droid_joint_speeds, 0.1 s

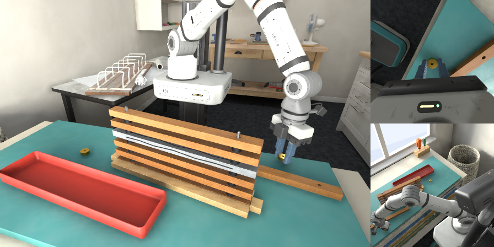R joints -52 52 88 -1 39 -78, 436 471 46, 0 -1 -100, 77 64 0, 27. Torso joints 546. Base. Camera 1041 370 429, -84 -30 -45, -34 94 1

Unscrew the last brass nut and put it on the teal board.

[0.00, 0.05, -0.05, 0.00, 0.03, 0.01, 0.58, -0.001, 0.000, 0.000, 0.00]
